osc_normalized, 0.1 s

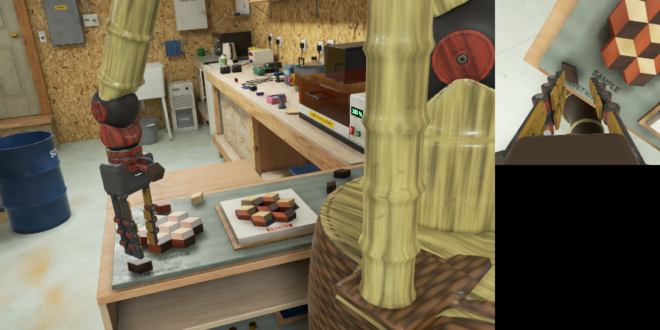R 519 258 78, 0 -1 -100, 38 -93 1, 38. Base. Camera -221 449 499, 80 -49 -35, -55 -83 -7

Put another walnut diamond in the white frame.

[0.001, 0.024, -0.009, -0.004, 0.002, 0.045, 0.43, 0.000, 0.000, 0.000]
